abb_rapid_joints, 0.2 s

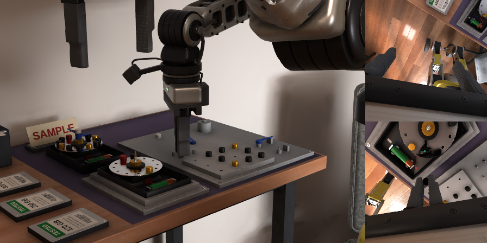R joints 90 14 -100 100 -92 81 40, 383 4 922, 0 -1 -100, 71 -70 0, 11. L joints -8 122 33 126 -51 89 -134, 298 271 1142, 0 0 -100, 0 -100 0, 110. Torso joints 429. Base. Camera -190 824 1266, 55 -79 -28, -82 -57 -1
T_ROB_R: MoveAbsJ [89.8,14.2,-99.6,99.9,-91.7,80.9,40.3], vmax, fine, tool0;
T_ROB_R: g_MoveTo 10.9;
T_ROB_L: MoveAbsJ [-7.6,121.8,32.6,125.5,-51.4,88.6,-133.6], vmax, fine, tool0;
T_ROB_L: g_MoveTo 110.0;
Set_torso [429.4];
Set_base [0.0,0.0,0.0];

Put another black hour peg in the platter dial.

T_ROB_R: MoveAbsJ [89.4,6.5,-98.4,88.4,-90.4,81.8,36.5], vmax, fine, tool0;
T_ROB_R: g_MoveTo 8.1;
Set_base [-0.1,0.0,0.0];
